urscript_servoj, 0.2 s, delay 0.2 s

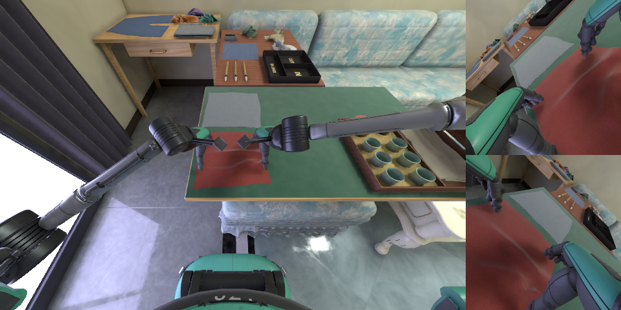R joints 114 45 -123 122 -138 56 -92, 494 -95 789, 1 0 -100, 99 17 1, 96, tips 15 -11 123, 21 105 124, 4 105 125, -12 103 122, -27 100 104. L joints 41 39 -46 123 24 -83 46, 490 95 788, 1 -1 -100, -98 18 -1, 96, tips 15 11 123, 21 -103 125, 4 -105 126, -12 -103 122, -28 -102 104. Torso joints 181. Base. Head 0 42. Camera 170 0 1215, 59 0 -81, 0 -100 0
servoj([1.9867, 0.7810, -2.1395, 2.1318, -2.4035, 0.9844, -1.6059]) # right
rq_move(0) # right
set_thumb([0.015, -0.011, 0.123]) # right
set_index([0.021, 0.105, 0.124]) # right
set_middle([0.004, 0.105, 0.125]) # right
set_ring([-0.012, 0.103, 0.122]) # right
set_little([-0.027, 0.100, 0.104]) # right
servoj([0.7153, 0.6805, -0.7962, 2.1462, 0.4110, -1.4406, 0.7996]) # left
rq_move(0) # left
set_thumb([0.015, 0.011, 0.123]) # left
set_index([0.021, -0.103, 0.125]) # left
set_middle([0.004, -0.105, 0.126]) # left
set_ring([-0.012, -0.103, 0.122]) # left
set_little([-0.028, -0.102, 0.104]) # left
set_torso([0.181])
set_base([0.000, 0.000, 0.0000])
set_head([-0.0007, 0.7339])

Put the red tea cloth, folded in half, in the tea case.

servoj([1.9795, 0.7737, -2.1391, 2.1262, -2.4095, 0.9844, -1.5999]) # right
set_thumb([0.015, -0.010, 0.124]) # right
set_index([0.021, 0.102, 0.125]) # right
set_middle([0.004, 0.104, 0.125]) # right
set_little([-0.028, 0.103, 0.103]) # right
servoj([0.7119, 0.6806, -0.7983, 2.1421, 0.4073, -1.4342, 0.7996]) # left
set_thumb([0.015, 0.010, 0.124]) # left
set_index([0.021, -0.102, 0.125]) # left
set_middle([0.004, -0.104, 0.125]) # left
set_little([-0.028, -0.103, 0.104]) # left
set_base([0.000, 0.000, 0.0003])
set_head([0.0009, 0.7337])
